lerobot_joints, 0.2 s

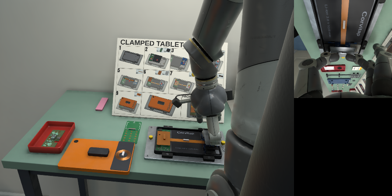R joints 13 7 -7 131 -33 50 8, 400 -197 47, -7 -24 -97, 89 -45 5, 16, tips 0 -22 158, 30 97 175, 0 17 160, -30 95 176. Torso joints 666. Base. Camera -76 219 476, 82 -33 -46, -37 -93 2
{"j1.pos": 13.2, "j2.pos": 7.5, "j3.pos": -7.3, "j4.pos": 130.6, "j5.pos": -32.7, "j6.pos": 49.5, "j7.pos": 8.2, "grip.pos": 10, "thumb_x.pos": 0.0, "thumb_y.pos": -22.1, "thumb_z.pos": 158.2, "index_x.pos": 30.3, "index_y.pos": 97.4, "index_z.pos": 175.5, "middle_x.pos": 0.0, "middle_y.pos": 17.2, "middle_z.pos": 160.1, "ring_x.pos": -30.3, "ring_y.pos": 95.5, "ring_z.pos": 175.9, "t1.pos": 666.4, "forward.pos": 0.0, "left.pos": 0.0, "turn_left.pos": 0.0}

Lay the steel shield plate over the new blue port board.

{"j1.pos": 13.3, "j2.pos": 8.1, "j3.pos": -7.4, "j4.pos": 130.9, "j5.pos": -32.6, "j6.pos": 48.3, "j7.pos": 8.6, "grip.pos": 1, "thumb_x.pos": 0.0, "thumb_y.pos": -14.7, "thumb_z.pos": 154.6, "index_x.pos": 30.3, "index_y.pos": 96.6, "index_z.pos": 175.9, "middle_x.pos": 0.0, "middle_y.pos": 5.0, "middle_z.pos": 154.0, "ring_x.pos": -30.3, "ring_y.pos": 94.8, "ring_z.pos": 176.2, "t1.pos": 666.4, "forward.pos": 0.1, "left.pos": 0.0, "turn_left.pos": 0.0}
